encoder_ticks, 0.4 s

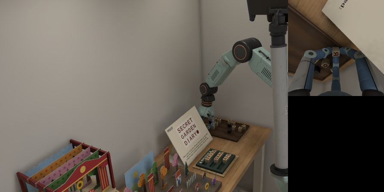R joints -12 46 89 6 31 -36, 554 140 27, 10 10 -99, 74 66 14, 17, tips 0 -19 146, 15 10 147, -11 6 146. Torso joints 287. Base. Camera -822 1017 943, 86 -33 -39, -40 -91 -10
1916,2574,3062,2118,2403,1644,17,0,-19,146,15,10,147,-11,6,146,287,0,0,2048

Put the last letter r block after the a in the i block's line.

1915,2549,3065,2114,2424,1649,2,0,-15,145,11,7,145,-8,4,144,287,0,0,2048
